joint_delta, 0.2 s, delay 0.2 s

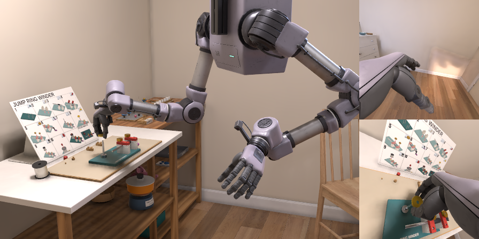R joints 9 5 97 -30 -91 65, 468 -396 127, 1 -1 -100, 34 -94 1, 30, tips 15 22 124, 22 67 125, 5 68 125, -12 41 61, -27 39 55. L joints -58 14 126 -68 -41 147, 242 364 164, 72 -6 -69, -24 -95 -17, 96, tips 15 12 123, 26 -105 124, 5 -106 125, -16 -106 122, -40 -102 103. Torso joints 622. Base. Camera 700 1389 619, -30 -92 -24, -95 31 -2

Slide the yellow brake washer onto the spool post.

R492498479499521513485t500504499i500498499m500498500r500500501l500500500 L500500500500500501500 B500500500
